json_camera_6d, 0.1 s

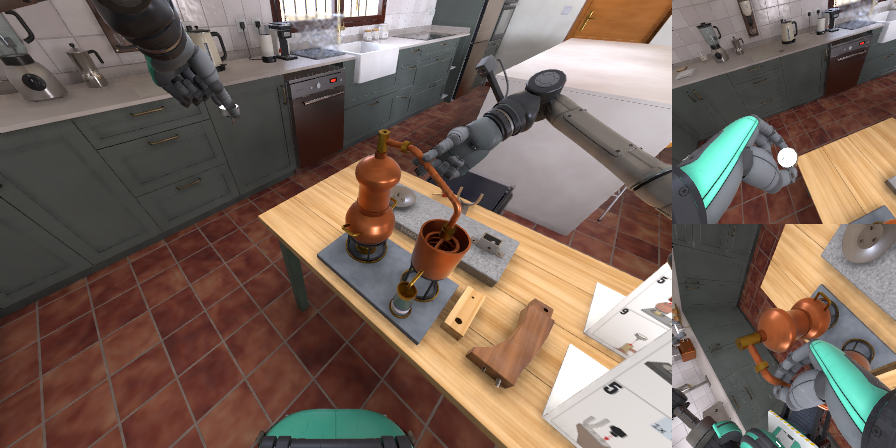R 158 -114 401, -80 43 -42, -30 33 90, 6, tips 15 35 125, 23 57 125, 6 57 125, -10 43 56, -22 41 51. L -196 -210 404, 32 41 85, 68 52 -51, 17, tips 15 -25 125, 15 -69 125, 7 -45 63, -10 -43 56, -22 -42 51. Base. Head 0 38. Camera 1290, 0 -70 -71
{"right": {"position": [0.158, -0.114, 0.401], "rotation": [-0.524, -0.841, 0.134, -0.298, 0.328, 0.896], "gripper": 0.006, "thumb": [0.015, 0.035, 0.125], "index": [0.023, 0.057, 0.125], "middle": [0.006, 0.057, 0.125], "ring": [-0.010, 0.043, 0.056], "little": [-0.022, 0.041, 0.051]}, "left": {"position": [-0.196, -0.210, 0.404], "rotation": [0.657, -0.745, 0.117, 0.684, 0.523, -0.508], "gripper": 0.017, "thumb": [0.015, -0.025, 0.125], "index": [0.015, -0.069, 0.125], "middle": [0.007, -0.045, 0.063], "ring": [-0.010, -0.043, 0.056], "little": [-0.022, -0.042, 0.051]}, "base": [0.000, 0.000, 0.000], "head": [-0.001, 0.663]}

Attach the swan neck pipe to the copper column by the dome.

{"right": {"position": [0.158, -0.111, 0.403], "rotation": [-0.524, -0.841, 0.134, -0.297, 0.328, 0.897], "gripper": 0.000, "thumb": [0.018, 0.054, 0.118], "index": [0.021, 0.044, 0.120], "middle": [0.006, 0.050, 0.122], "ring": [-0.010, 0.044, 0.055], "little": [-0.021, 0.041, 0.052]}, "left": {"position": [-0.196, -0.210, 0.404], "rotation": [0.657, -0.745, 0.117, 0.684, 0.523, -0.508], "gripper": 0.001, "thumb": [0.016, -0.038, 0.122], "index": [0.017, -0.057, 0.122], "middle": [0.007, -0.045, 0.063], "ring": [-0.010, -0.043, 0.056], "little": [-0.021, -0.041, 0.051]}, "base": [0.000, 0.000, 0.000], "head": [-0.002, 0.663]}
